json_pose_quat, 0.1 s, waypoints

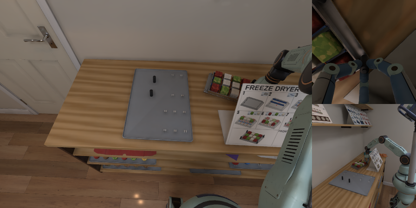R 583 -214 52, 0 1 -100, -97 -25 0, 11, tips 0 -13 145, 12 7 146, -12 7 146. Base. Camera 40 221 698, 55 9 -83, 16 -99 0
{"arm": {"position": [0.583, -0.214, 0.052], "rotation": [0.002, -0.792, 0.611, 0.004], "gripper": 0.011, "thumb": [0.000, -0.013, 0.145], "index": [0.012, 0.007, 0.146], "middle": [-0.012, 0.007, 0.146]}, "base": [0.000, 0.000, 0.000]}

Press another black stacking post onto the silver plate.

{"arm": {"position": [0.582, -0.214, 0.071], "gripper": 0.024, "thumb": [0.000, -0.021, 0.146], "index": [0.019, 0.011, 0.146], "middle": [-0.019, 0.011, 0.146]}}
